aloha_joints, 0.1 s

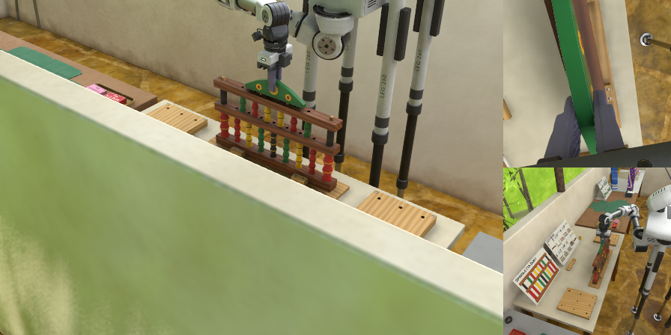R joints 73 107 -64 134 -60 96 -24, 539 -4 293, 0 0 -100, -100 -1 0, 13. Torso joints 683. Base. Camera 1873 991 1139, -64 -52 -57, -63 78 0
[1.282, 1.861, -1.115, 2.340, -1.043, 1.677, -0.425, 0.12, 0.683, 0.000, 0.000, 0.000]

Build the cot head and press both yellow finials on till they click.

[1.283, 1.855, -1.126, 2.349, -1.054, 1.669, -0.423, 0.00, 0.683, 0.000, 0.000, 0.000]
